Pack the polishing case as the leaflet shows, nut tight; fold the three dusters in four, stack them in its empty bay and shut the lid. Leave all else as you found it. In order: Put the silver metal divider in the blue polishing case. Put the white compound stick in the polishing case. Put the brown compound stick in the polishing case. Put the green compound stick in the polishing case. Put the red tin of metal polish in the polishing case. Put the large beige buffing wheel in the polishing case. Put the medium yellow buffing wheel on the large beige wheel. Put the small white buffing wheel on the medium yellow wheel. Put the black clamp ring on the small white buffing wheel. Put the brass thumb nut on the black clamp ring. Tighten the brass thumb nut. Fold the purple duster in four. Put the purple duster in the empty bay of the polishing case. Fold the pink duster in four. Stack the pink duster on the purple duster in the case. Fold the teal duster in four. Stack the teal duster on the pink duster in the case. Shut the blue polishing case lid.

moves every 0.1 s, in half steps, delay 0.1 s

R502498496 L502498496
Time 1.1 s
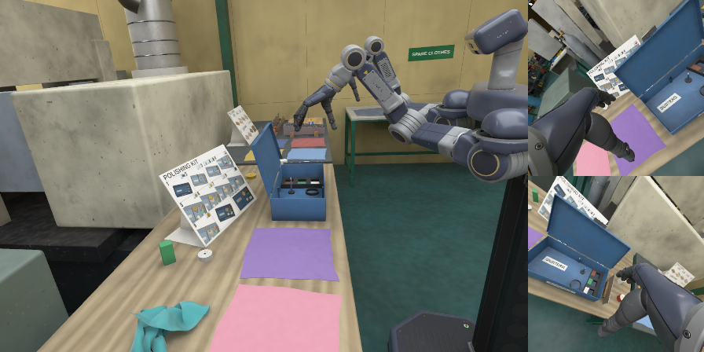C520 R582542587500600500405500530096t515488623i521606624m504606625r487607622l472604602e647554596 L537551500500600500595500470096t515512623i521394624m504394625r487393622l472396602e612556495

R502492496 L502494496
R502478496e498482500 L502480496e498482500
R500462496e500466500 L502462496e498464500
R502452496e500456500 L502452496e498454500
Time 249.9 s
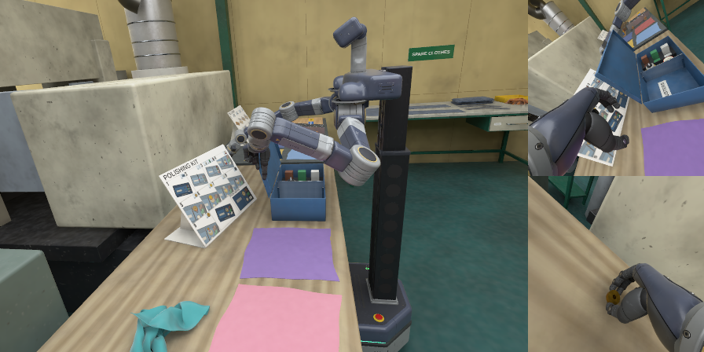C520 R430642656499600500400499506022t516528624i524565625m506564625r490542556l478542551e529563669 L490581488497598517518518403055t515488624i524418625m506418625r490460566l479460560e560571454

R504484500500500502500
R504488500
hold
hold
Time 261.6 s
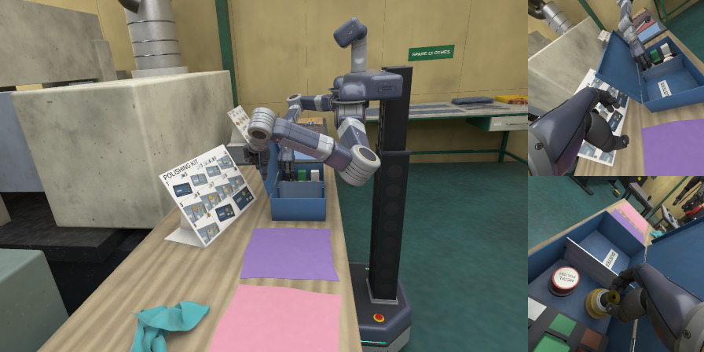C520 R520624584500600500486500401022t516527624i524564626m506564625r490543556l478542551e540555684 L490581488497598517518518403055t515488624i524418625m506418625r490460566l479460560e560571454

hold
hold
R504500500
hold
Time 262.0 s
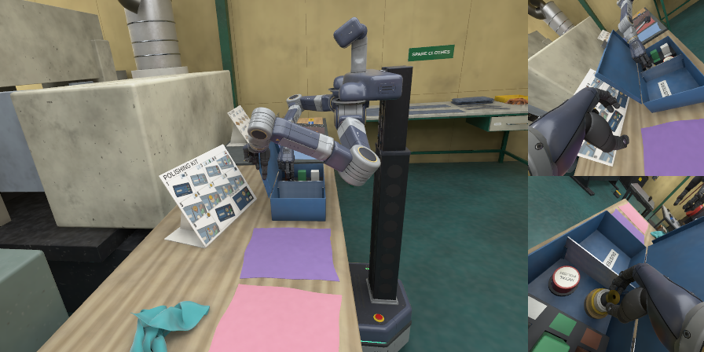C520 R520625584500600500487500401022t516528624i524564626m506564625r490543556l478542551e540556684 L490581488497598517518518403055t515488624i524418625m506418625r490460566l479460560e560571454

hold
R502500502
hold
hold
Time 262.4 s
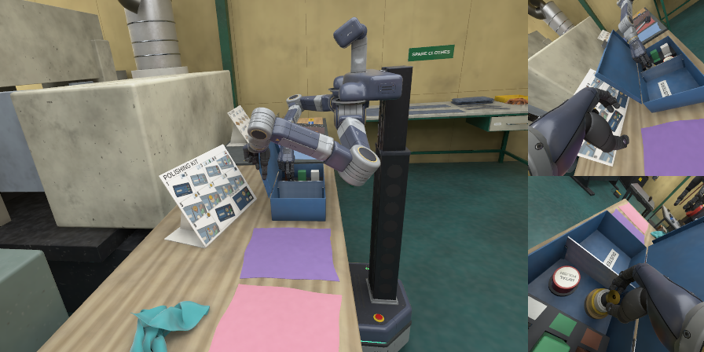C520 R520625584500600500487500401022t515528624i524564626m506564625r490543556l478542551e540556684 L490582488497598517518518403055t515488624i524418625m506418625r490460566l479460560e560571454

hold
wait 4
R502500500
R502502502
hold
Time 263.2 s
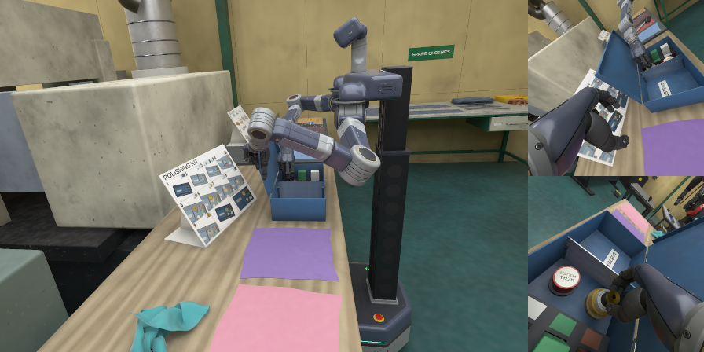C520 R520625584500600500487500401022t515527624i524564626m506564625r490543556l478542551e540556684 L490581488497598517518518403055t515488624i524418625m506418625r490460566l479460560e560571454

hold
R502500500
R502502500
hold
R502502502
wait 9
R502502502500516500500
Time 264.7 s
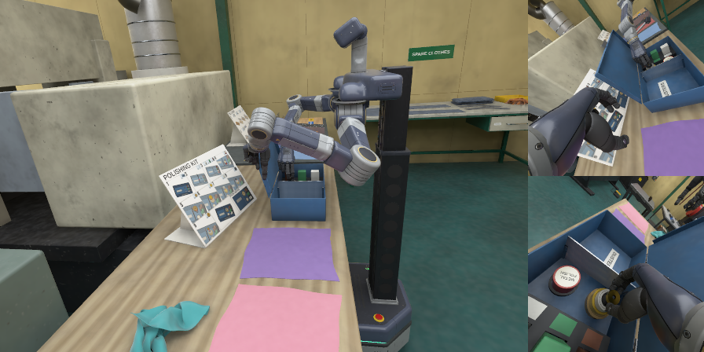C520 R520626584500600500487500401022t515527624i524564626m506563625r490543556l478542551e540556684 L490581488497598517518518403055t515488624i524418625m506418625r490460566l479460560e560571454

R502502502500532500500t502515496i498491497m500496499
R502502502500538500500
R502502502500540500500
R502502502500540500500
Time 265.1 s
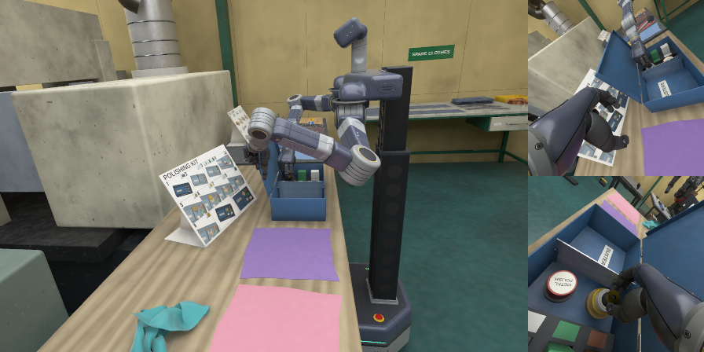C520 R520626584500600500469500405022t515527624i524564625m506564625r490543556l478542551e541557684 L490581488497598517518518403055t515488624i524418625m506418625r490460566l479460560e560571454

R502502502500540500500
R502502502500540500500
R502502502500540500500e505544492
R502502502500540500500
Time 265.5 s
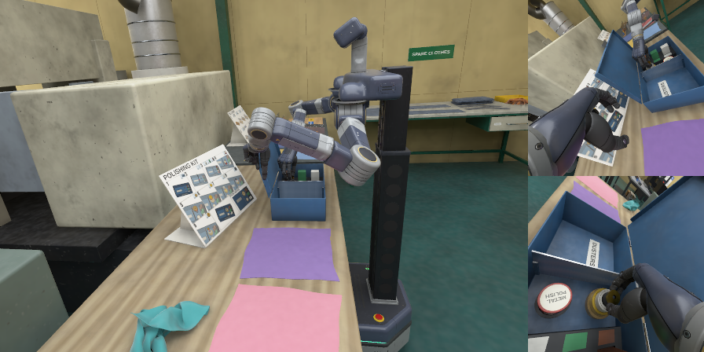C520 R520626584500600499443500418022t515527624i523564625m506564625r490543556l478542551e543566684 L490581488497598517518518403055t515488624i524418625m506418625r490460566l479460560e560571454

R502502502500540500500t504515496
R502502502500540500500
R502502502502538500500
R502502502502538500500e486534469
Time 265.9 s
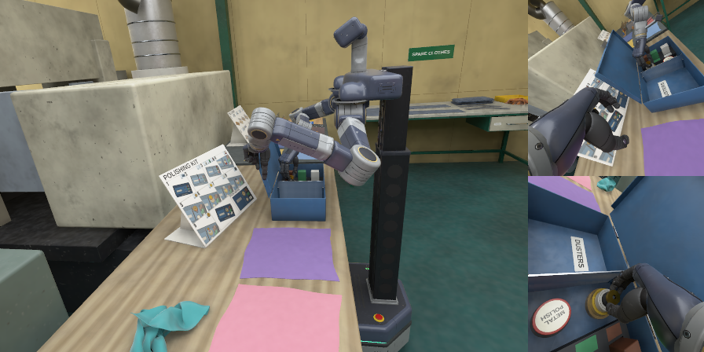C520 R520626584500600499421499438022t515527624i523564625m506564625r490543556l478542551e544576681 L490582488497598517518518403055t515488624i524418625m506418625r490460566l479460560e560571454

R502502502500540500500
R502502502500540500500
R504502502500540500500
R504502502500540498500e483528457
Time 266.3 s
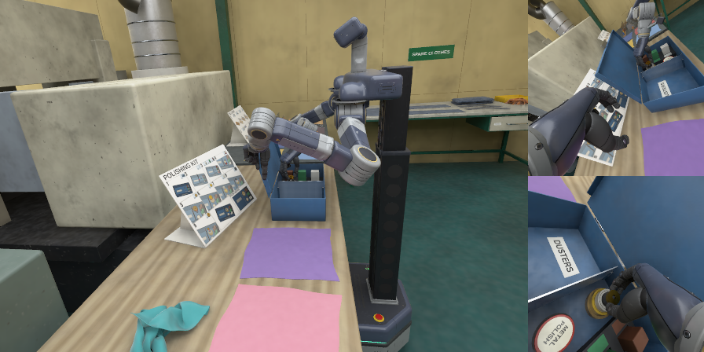C520 R520626584500600499407500463022t516527624i523564625m506563625r490543556l478542551e541583673 L490581488497598517518518403055t515488624i524418625m506418625r490460566l479460560e560571454

R504502502500540498500
R504502502502540500500
R504502502502540500500
R504502502500538500500
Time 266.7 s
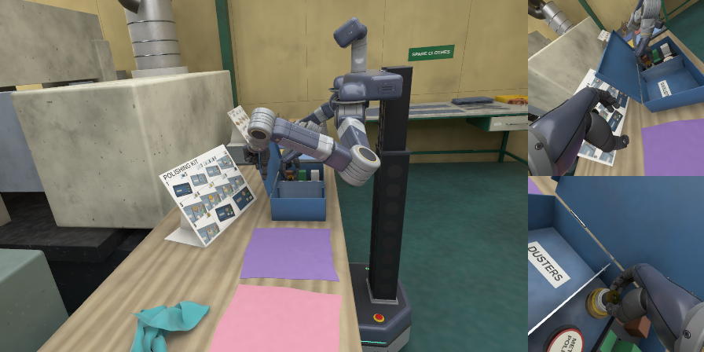C520 R520626584500600499400500492022t516527624i523564625m506564625r490543556l478542551e538590664 L490582488497598517518518403055t515488624i524418625m506418625r490460566l479460560e560571454

R504502502500538500500
R504502502500540500500e493518453
R504502502500540498500e465478460
R504502500500538498500e430422463
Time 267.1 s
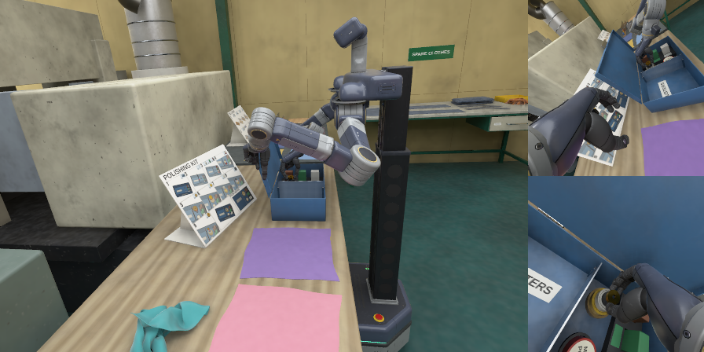C520 R520626585500600499402500520022t516527624i523564625m506564625r490543556l478542551e537595654 L490581488497598517518518403055t515488624i524418625m506418625r490460566l479460560e560571454

R504502500502538500500t502514496e424398459
R504500502500540500500e443408458
R504500502500540498500e461428459
R504500502500538498500e472444460
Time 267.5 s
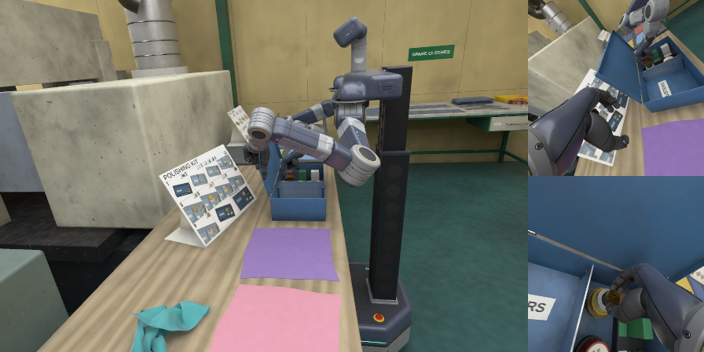C520 R521626585500600499412500548022t516528624i523565625m506564625r490543556l478542551e523577646 L490582488497598517518518403055t515488624i524418625m506418625r490460566l479460560e560571454

R504500502500538500500e480456463
R504500502500538500500e486466467
R504500502500538498500e490470471
R504500500500538498500e492474473
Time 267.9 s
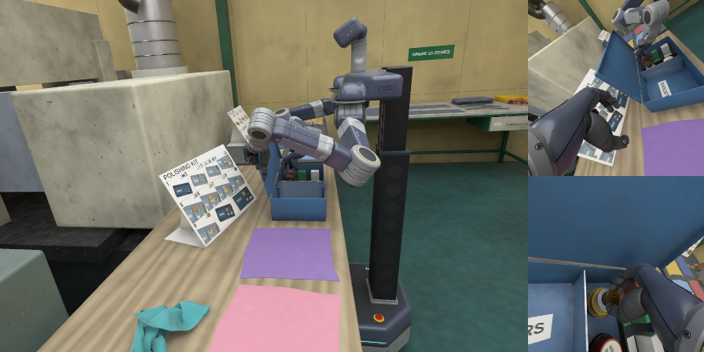C520 R521626585500600500430500571022t516528624i523565625m506564625r490543556l478542551e518567638 L490582488497598517518518403055t515488624i524418625m506418625r490460566l479460560e560571454

R504500500500538500500e493480478
R504500502500538500500e495484482
R504500502500536500500t501513497i499490497e497488484
R504500500500522500500
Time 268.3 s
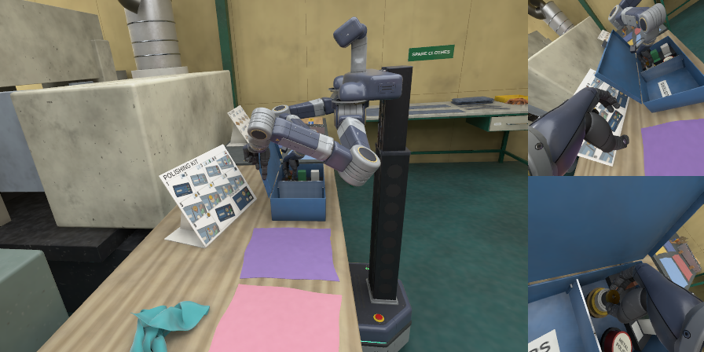C520 R521626585500600500453500588022t516528624i523565625m506564625r490543556l478542551e517562633 L490582488497598517518518403055t515488624i524418625m506418625r490460566l479460560e560571454

hold
hold
hold
hold
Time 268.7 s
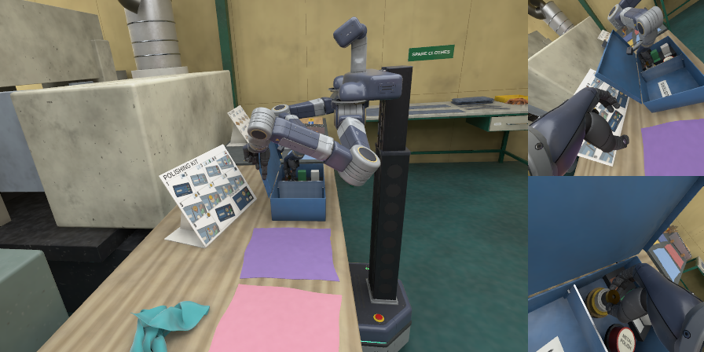C520 R521626585500600500462500593022t516528624i524565625m506564625r490543556l478542551e517561631 L490581488497598517518518403055t515488624i524418625m506418625r490460566l479460560e560571454

R502500500t500507499i499495499m500498500e498490498
Rt500499500i500499500m500499500e496480498
R500498498t500498500i500502500m500501500e496478496
Rt500497500i500503500m500503500e498484494
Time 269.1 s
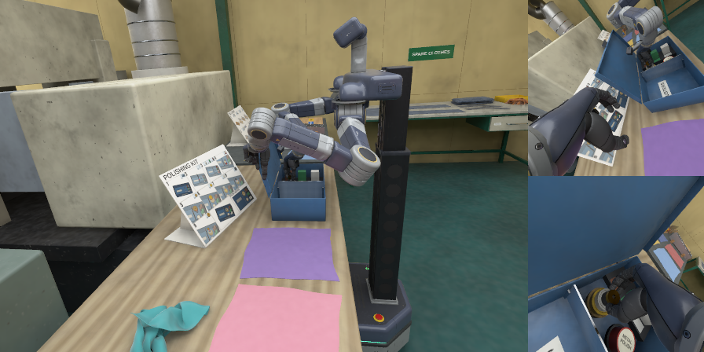C520 R521626585500600500462500593023t516527625i524565626m507564625r490543556l478542551e516559631 L490582488497598517518518403055t515488624i524418625m506418625r490460566l479460560e560571454

R500498498498500500500t500497500i500504500m500504500
R500498500498496500500t500493500i500508500m500509500r500499502l500499501e498486502
R500500502500470500500i500508500m500510500r500497503l501497503e498472500
R502498502500444500500i499505500r500498506l500499504
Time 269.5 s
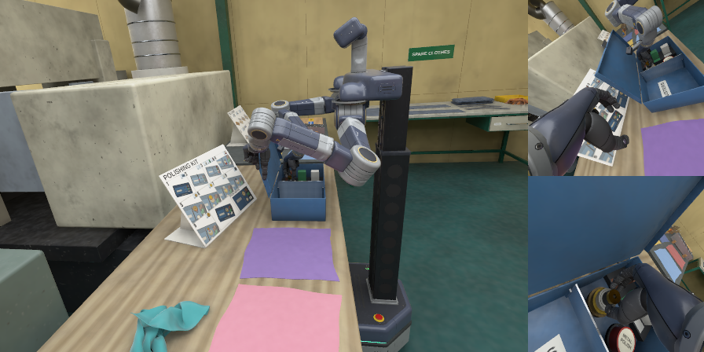C520 R520626584500600499458501591035t516522625i524572626m506571626r490542557l478541551e516556630 L490582488497598517518518403055t515488624i524418625m506418625r490460566l479460560e560571454

R502498502500434500500t499498500m500502500r500499504l500499503e499462516
R504500502500432500500r500500503l500501504
R502498502500430502500r500500502l501499504
R502498502500432502500r500500502l501499504e504462536
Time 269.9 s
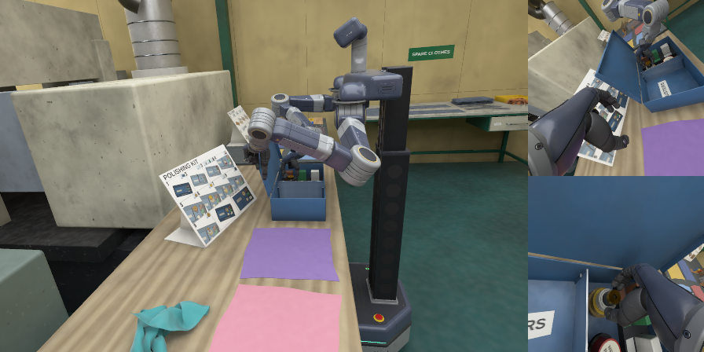C520 R521626584501600500420501560042t515518625i524575626m506576626r490541562l478540556e516548633 L490581488497598517518518403055t515488624i524418625m506418625r490460566l479460560e560571454

R502498502500432500500r500500502
R502498502500432500500r500500502e511456549
R502500502498432500500r500500502l500500501
R504500502498432500500r500500502e522458556
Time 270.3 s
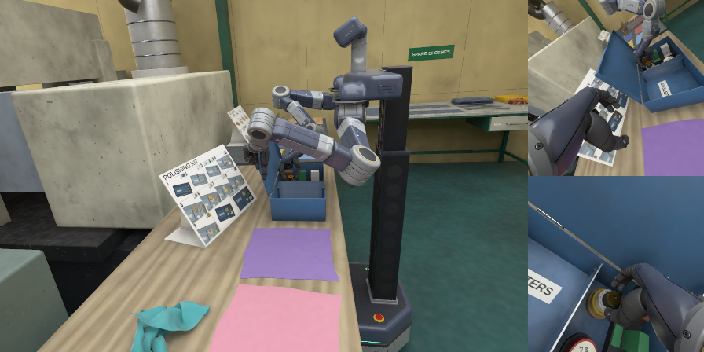C520 R520625584500600500401500511042t515518625i523575626m506575626r490540564l479539559e518540642 L490582488497598517518518403055t515488624i524418625m506418625r490460566l479460560e560571454

R502498502500432502500
R502498500500432502500e528460558
R502498500498432500500
R502500502498432498500
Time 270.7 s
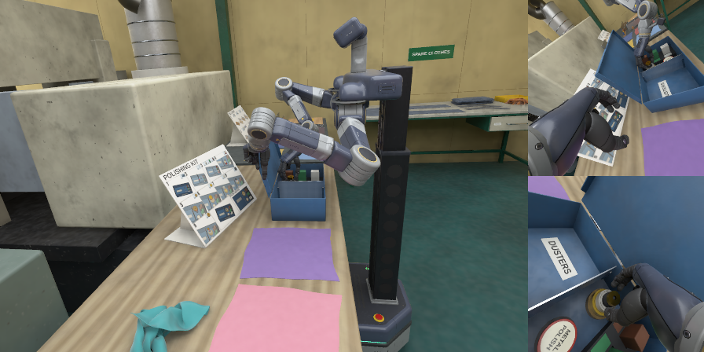C520 R521626584500600500408500460042t515518625i523575626m506575626r490540566l479539560e523531654 L490581488497598517518518403055t515488624i524418625m506418625r490460566l479460560e560571454

R502500504500432500500e535472550
R500498502498432500500e531478542
R500498500498432500500
R500498500498442500500
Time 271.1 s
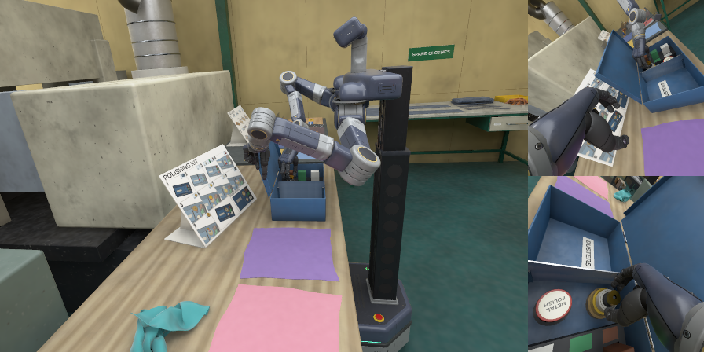C520 R521626584500600500440500420042t515518625i523575626m506575626r490540566l479539560e530524665 L490581488497598517518518403055t515488624i524418625m506418625r490460566l479460560e560571454

R500498500498468500500e507478490
Re505510514
Re502524524
R502500502500500500500e501526522
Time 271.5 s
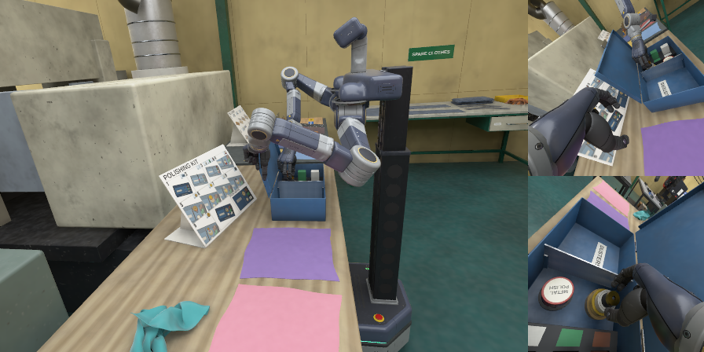C520 R520625584500600500458500409042t515518625i523575626m506575626r490540566l479539560e532520664 L490582488497598517518518403055t515488624i524418625m506418625r490460566l479460560e560571454

R502500502e502530526
Re506536530
Re508542533
Re508548531
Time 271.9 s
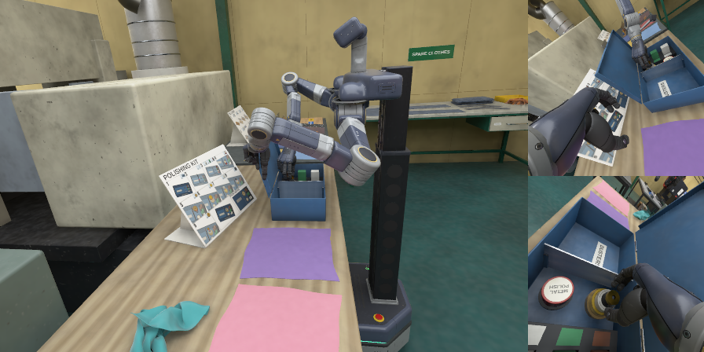C520 R520626584500600500458500409042t515518625i523575626m506575626r490540566l479539560e533526670 L490582488497598517518518403055t515488624i524418625m506418625r490460566l479460560e560571454

Re512556537
Re516564539
Re518568535
Re520576529
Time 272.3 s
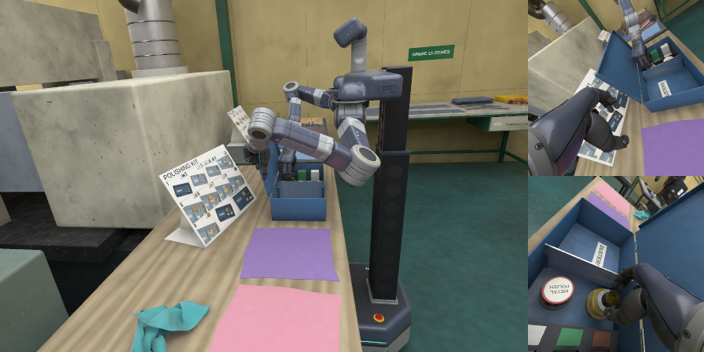C520 R520625584500600500458500409042t515518625i523575626m506575626r490540566l479539560e535539678 L490581488497598517518518403055t515488624i524418625m506418625r490460566l479460560e560571454

Re523580523
Re527582522
Re529584516
R504500502500482500500e516544505
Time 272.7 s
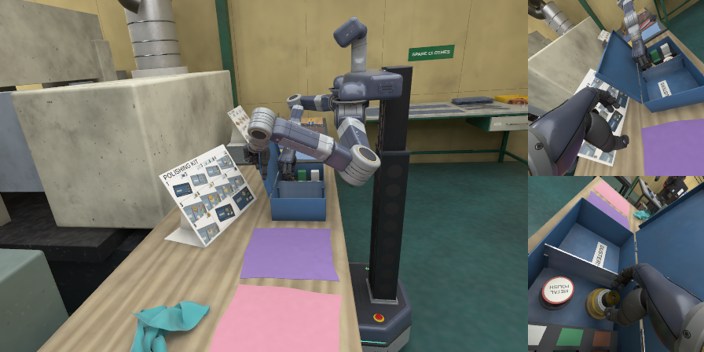C520 R520625584500600500459500409042t515518625i523575626m506575626r490540566l479539560e541556684 L490581488497598517518518403055t515488624i524418625m506418625r490460566l479460560e560571454

R504500502500454500500e496494498
R500498500500454502500
hold
R502498500500494500500
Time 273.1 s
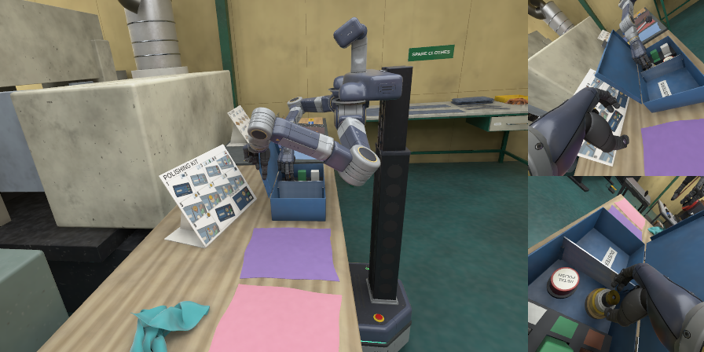C520 R520625584500600500483500402042t515518625i523575626m506575626r490540566l479539560e542560684 L490582488497598517518518403055t515488624i524418625m506418625r490460566l479460560e560571454

hold
hold
Rt500501500i500498500m500499500
R502500502t500505500i500494500m500494500
hold
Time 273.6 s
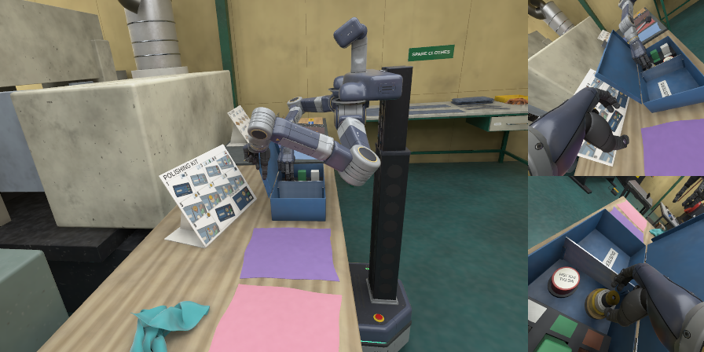C520 R520625584500600500484500401042t515518625i523575626m506575626r490540566l479539560e541559684 L490581488497598517518518403055t515488624i524418625m506418625r490460566l479460560e560571454

Rt500505500i500494500m500494500
Rt500505500i500494500m500494500
Rt500505500i500494500m500494500
Rt500505500i500494500m500494500
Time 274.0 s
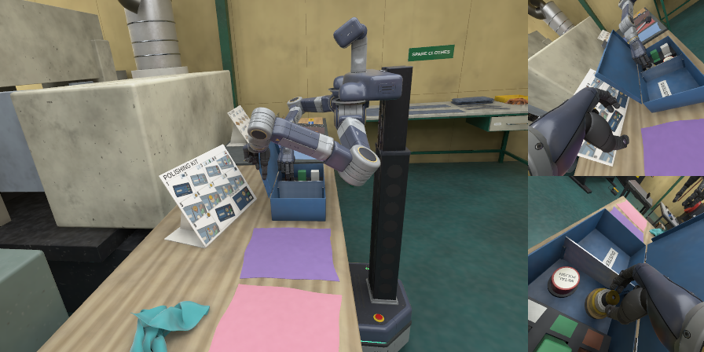C520 R520625584500600500484500401029t515524625i524568626m506568626r490540566l479539560e541559684 L490582488497598517518518403055t515488624i524418625m506418625r490460566l479460560e560571454

Rt500501500i500498500m500494500
Rt500505499i500496499m500498499
Rt501511497i499494498m500496497r500500498l500500498
Rt501514496i499493498m500495497r500500497l501500497
Rt501511497i499495498m500495498
